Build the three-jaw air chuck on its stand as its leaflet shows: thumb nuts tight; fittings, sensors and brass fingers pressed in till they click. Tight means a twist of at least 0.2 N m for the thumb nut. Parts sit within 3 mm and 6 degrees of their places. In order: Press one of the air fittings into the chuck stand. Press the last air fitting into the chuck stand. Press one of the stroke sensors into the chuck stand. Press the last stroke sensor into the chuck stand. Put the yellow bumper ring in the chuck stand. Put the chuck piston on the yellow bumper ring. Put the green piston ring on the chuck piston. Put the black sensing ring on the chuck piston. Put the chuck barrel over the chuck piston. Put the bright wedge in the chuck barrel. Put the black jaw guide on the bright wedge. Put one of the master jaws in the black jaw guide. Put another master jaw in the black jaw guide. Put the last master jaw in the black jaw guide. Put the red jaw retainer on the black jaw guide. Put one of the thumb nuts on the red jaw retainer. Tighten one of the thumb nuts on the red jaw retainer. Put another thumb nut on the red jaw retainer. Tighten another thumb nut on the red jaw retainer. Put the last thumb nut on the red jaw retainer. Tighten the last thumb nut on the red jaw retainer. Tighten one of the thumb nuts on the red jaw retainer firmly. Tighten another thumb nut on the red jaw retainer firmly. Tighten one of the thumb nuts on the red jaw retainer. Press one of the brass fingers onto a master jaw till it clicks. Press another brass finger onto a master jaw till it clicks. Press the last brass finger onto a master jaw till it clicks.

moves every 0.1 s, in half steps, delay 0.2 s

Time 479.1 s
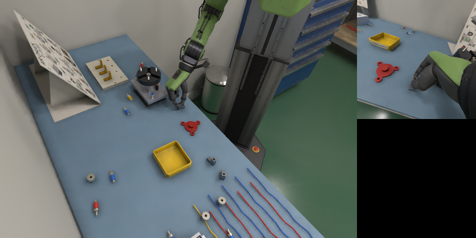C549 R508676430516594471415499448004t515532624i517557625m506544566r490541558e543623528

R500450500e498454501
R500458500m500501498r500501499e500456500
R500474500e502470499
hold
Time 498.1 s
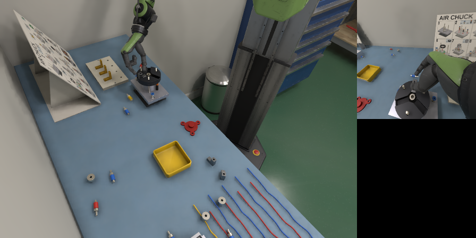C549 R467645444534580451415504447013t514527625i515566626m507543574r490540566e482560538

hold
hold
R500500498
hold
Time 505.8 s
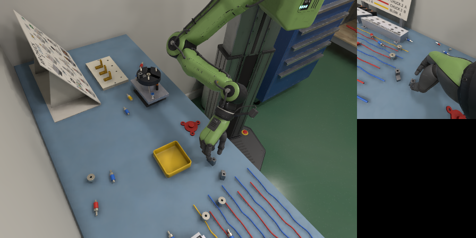C549 R539673365517597480422501438015t515525624i515568626m507543574r490540566e507625451

hold
hold
hold
hold
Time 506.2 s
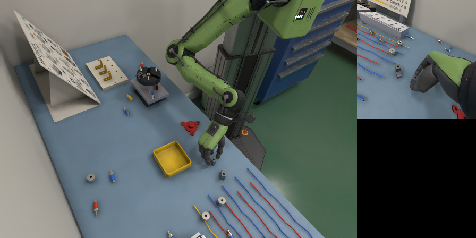C549 R539678365516597480421500438015t515525624i515568626m507543574r490540566e507632451

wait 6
Rt500505500i500494500
hold
Rt500505500i500494500
Rt500504500i500493500
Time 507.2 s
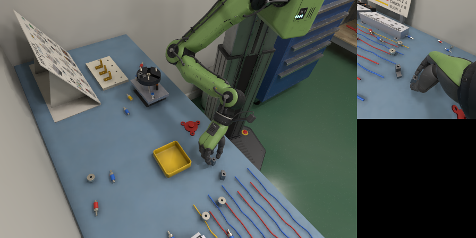C549 R539678365516597480421500438014t515526624i515567626m507543574r490540566e507631451

Rt500504500i500494500
Rt500504500i501493499
Rt500500499i501497499
Rt500504499i501493498m500500499r500500499
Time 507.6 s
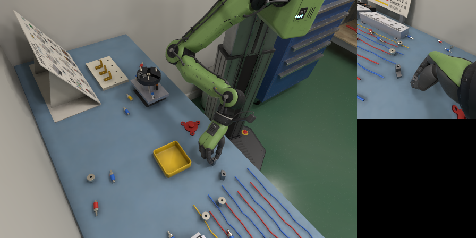C549 R539678365516597480421500438004t515532625i516559626m507543574r490540566e507631451

Rt501509497i502490497m500500497r500500497
hold
Rt501510497m500500497r500500497
Ri501491497m500500497r500500497
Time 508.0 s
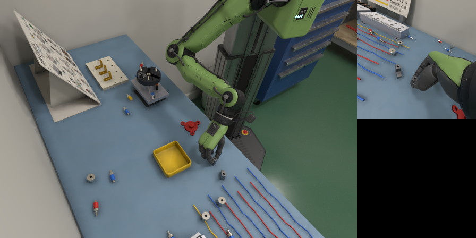C549 R539678365516597480421500438004t515532624i516557626m507543573r490540565e507631451

Rt501509498m500500497
Rt501508498m500500497r500500497
hold
R502494500500504500500t501509498m500500497r500501497
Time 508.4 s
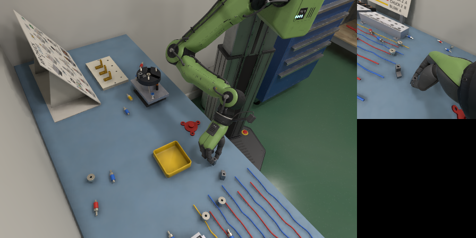C549 R539678365516597480421500438003t515532624i516557626m507544569r490540561e507631451

R502480500500510500500
R499464496498514501500
R489444485492510506500t502509497m500500497r500501498
R482432475487502511500
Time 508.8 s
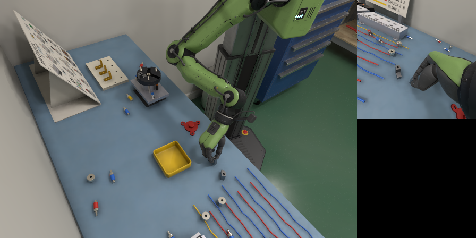C549 R539676365516597479419500441003t515532624i516557626m507544566r490541558e507632450

R478428466482490514500
R481430462482482516500m500501499r500501499
R488436464482476516500
R498442467484472515500
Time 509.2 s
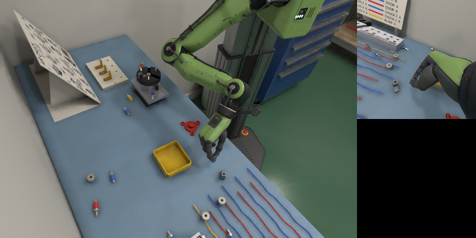C549 R535661359508595469420488441003t516533624i516557626m507544563r490542556e499622442

R507446471486470513500
R513448474489470512500
R520452476489468512500
R528456480491468510500
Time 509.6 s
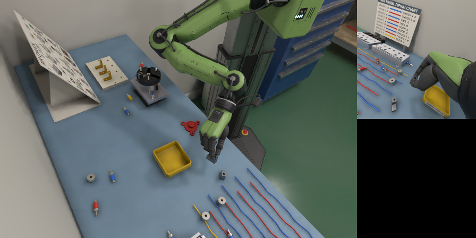C549 R535650352506592461433474430003t516533624i516557626m507545563r490543556e492610438

R533460484493468511500
R538466489495468511500
R541470494498466510500
R544474499500466510500
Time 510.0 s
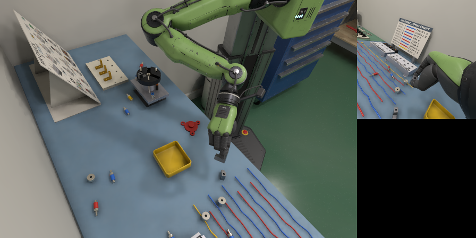C549 R541640347508590456457464417003t516533624i516557626m507545563r490543556e486590429

R547478502502466509500
R550482506504466509500
R553486511504466509500
R551490517506466508500
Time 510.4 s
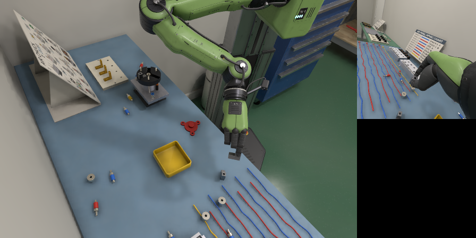C549 R549635347512590458478462410003t516533624i516557626m507545563r490543556e486577422

R550494521508468508500
R549498525510468509500
R551504527510468509500
R546504530510470509500
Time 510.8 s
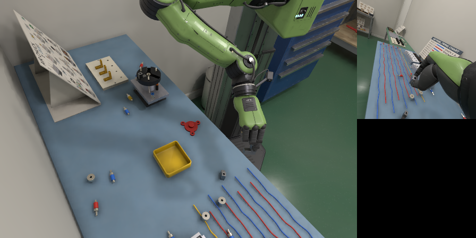C549 R560633351515593466503465406003t516533624i516557626m507545563r490543556e490562414

R540506531511472507500
R533506531511476507500
R529506526511480507500
R522506520509486504500
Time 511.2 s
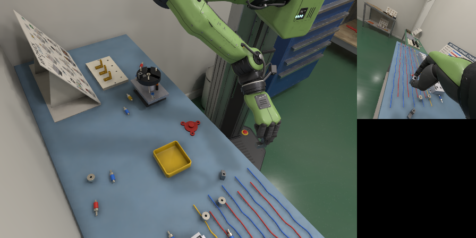C549 R569634357516596477526473407003t516533624i516557626m507545563r490543556e497551406

R512504511
R503500505502498500500
hold
hold
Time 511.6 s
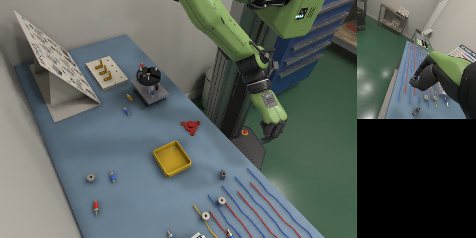C549 R574635362514598484536480409003t516533624i516557626m507545563r490543556e502545402

B500500499
B500500493
B500500484
B500500473
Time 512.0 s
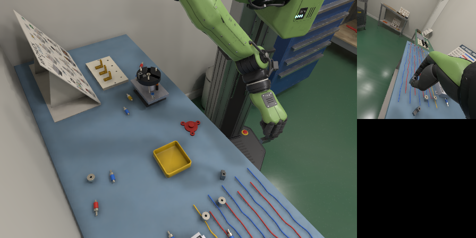C549 R574635362514598484536480409003t516533624i516557626m507545563r490543556e502545402

B500500464
B500500455
B500500447
B500500439
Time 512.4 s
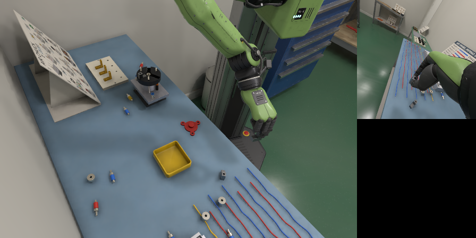C549 R565635364513598483530480407003t516533624i516557626m507545563r490543556e497545408

R500500502 B500500433
B500500428
B500500424
B500500419
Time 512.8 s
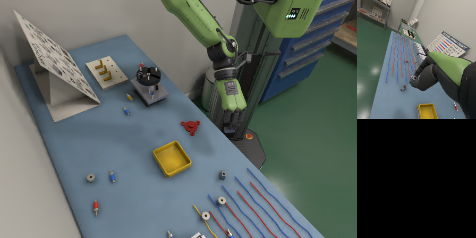C549 R542636373510598481511480403003t516533624i516557626m507545563r490543556e482545434

B500500417
B500500416
B500500417
B500500418
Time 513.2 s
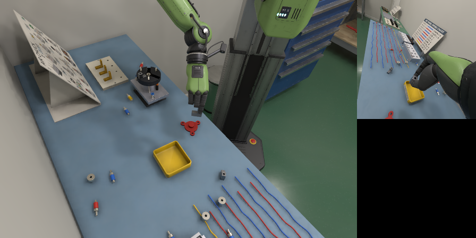C549 R517636390505598479488480403003t516533624i516557626m507545563r490543556e473545463

R500498500 B500500421
B500500424
B500500430
B500500435
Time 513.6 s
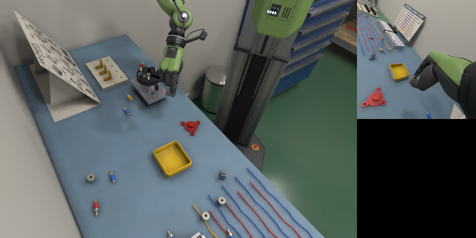C549 R499635410500598478467480408003t516533624i516557626m507545563r490543556e471545486

B500500442
B500500450
B500500459
B500500468
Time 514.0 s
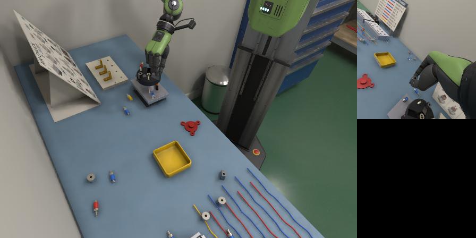C549 R486635431496598479450480416003t516533624i516557626m507545563r490543556e474545511

Rt500508498 B500500477
B500500486
R501498496
hold
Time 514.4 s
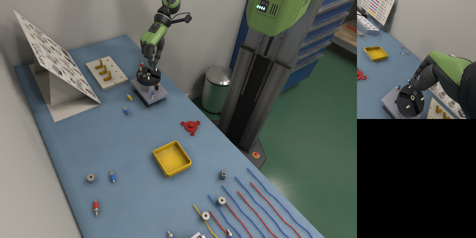C549 R481635442494598479442480421003t516533624i516557626m507545563r490543556e477545524

hold
hold
hold
hold
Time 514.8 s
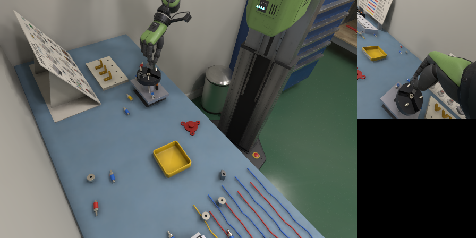C549 R481635443494598480441480422004t515532624i516557626m507545563r490543556e478544524

R500498500
R500494500
hold
hold
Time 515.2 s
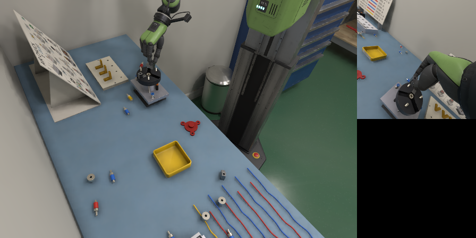C549 R481635443494598479441480422004t515532624i516557626m507545563r490543556e478544524

hold
R500502498500500498500
R502512499502496492500
R504524499503492486500
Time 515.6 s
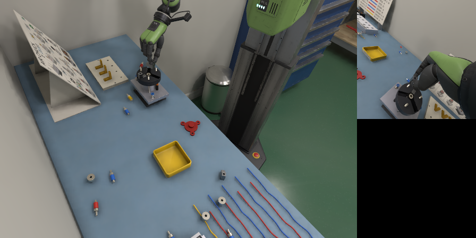C549 R481635443494598479441480422004t515532624i516557626m507545563r490543556e478544524

R504532499504488483500
R504534501505486479500t501509498
R503530503505488479500
R505526505505490481500
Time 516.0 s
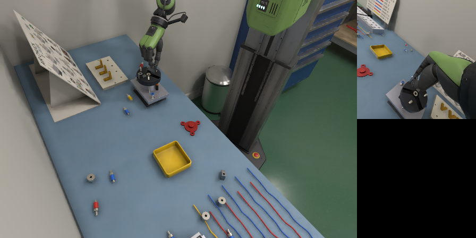C549 R482640443505598482445488418004t515532624i516557626m507545563r490543556e477544523

R505518505504492484500
R503514505503494488500
R501508502
hold
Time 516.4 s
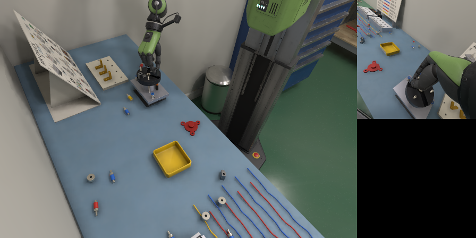C549 R483645444519597486450498414003t515532624i516557626m507545563r490543556e476545521

hold
hold
hold
hold
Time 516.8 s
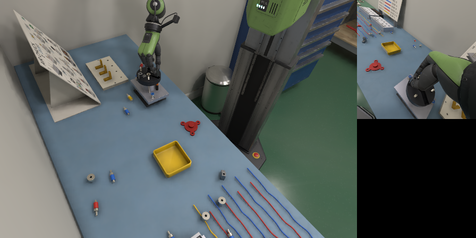C549 R483646445521597487450499413003t515532624i516557626m507545563r490543556e476545521

R500506498e500506500
R500508498
hold
R500500500
hold
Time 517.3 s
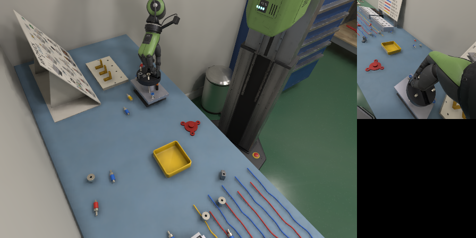C549 R483647445521597487450499413003t515532624i516557626m507545563r490543556e476546521

hold
Rt502509497
R502500500503498503500
R502502500506498508500
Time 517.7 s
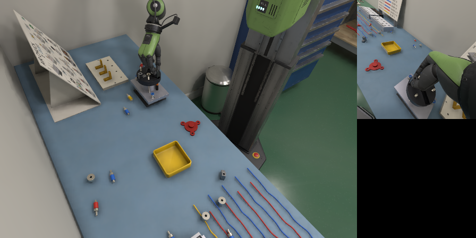C549 R483647445521597487450499413003t515532624i516557626m507545563r490543556e476547521

R504502499506498510500
R504502499504498507500
R502500500503498503500
hold
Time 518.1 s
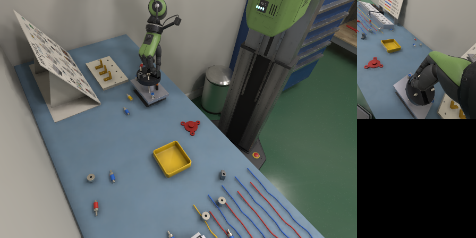C549 R483647445517598490451499413003t516533624i516557626m507545563r490543556e476545518

hold
hold
R500500500500496502500
R498500500500492502500
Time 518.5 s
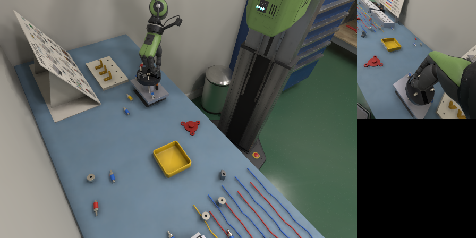C549 R484647445516598492452500412003t516533624i516557626m507545563r490543556e476544517

hold
hold
hold
R500500498500496500500
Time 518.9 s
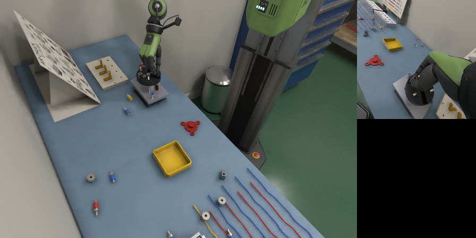C549 R483647445515599492455500411003t516533624i516557626m507545563r490543556e476544517

hold
R499500498500496500500
hold
hold
